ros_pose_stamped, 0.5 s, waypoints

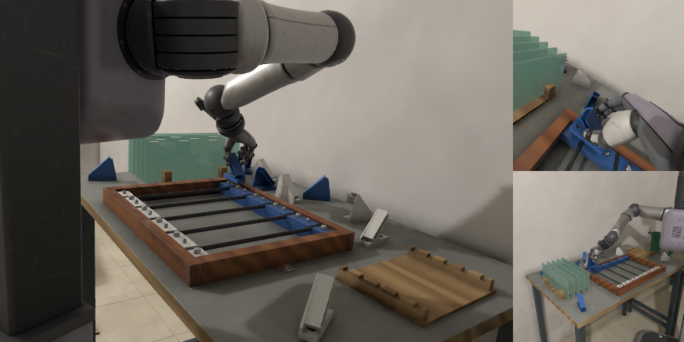R 520 95 894, 16 37 -91, 93 -38 1, 19, tips 13 24 104, 20 56 105, 6 55 105, -8 36 46. Base. Camera -356 -530 1113, 82 52 -22, 55 -83 7
pose: {position: {x: 0.5199, y: 0.0947, z: 0.8938}, orientation: {x: -0.812, y: -0.546, z: -0.174, w: 0.114}}
gripper: {position: 0.0193}
thumb: {thumb_x: 0.0130, thumb_y: 0.0235, thumb_z: 0.1045}
index: {index_x: 0.0200, index_y: 0.0556, index_z: 0.1052}
middle: {middle_x: 0.0056, middle_y: 0.0553, middle_z: 0.1052}
ring: {ring_x: -0.0084, ring_y: 0.0357, ring_z: 0.0465}
base: {forward: 0.0000, left: 0.0000, turn_left: 0.000}

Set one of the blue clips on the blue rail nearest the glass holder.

pose: {position: {x: 0.5212, y: 0.0946, z: 0.8795}, orientation: {x: -0.807, y: -0.554, z: -0.158, w: 0.128}}
gripper: {position: 0.0048}
thumb: {thumb_x: 0.0139, thumb_y: 0.0338, thumb_z: 0.1020}
index: {index_x: 0.0194, index_y: 0.0506, index_z: 0.1040}
middle: {middle_x: 0.0052, middle_y: 0.0505, middle_z: 0.1033}
ring: {ring_x: -0.0084, ring_y: 0.0358, ring_z: 0.0464}
base: {forward: 0.0001, left: -0.0001, turn_left: 0.000}
